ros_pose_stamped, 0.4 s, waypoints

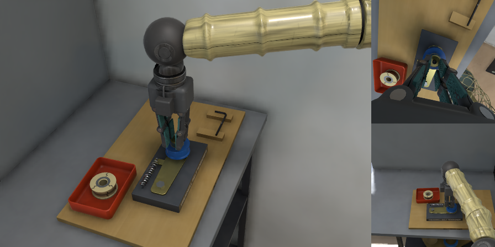R 755 220 113, 1 0 -100, -54 -84 -1, 19. Camera 142 322 660, 75 -16 -64, -24 -97 -5
pose: {position: {x: 0.7549, y: 0.2199, z: 0.1127}, orientation: {x: -0.959, y: 0.284, z: -0.002, w: 0.003}}
gripper: {position: 0.0188}

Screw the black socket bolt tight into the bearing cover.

pose: {position: {x: 0.7534, y: 0.2099, z: 0.1124}, orientation: {x: -0.990, y: -0.138, z: 0.000, w: 0.004}}
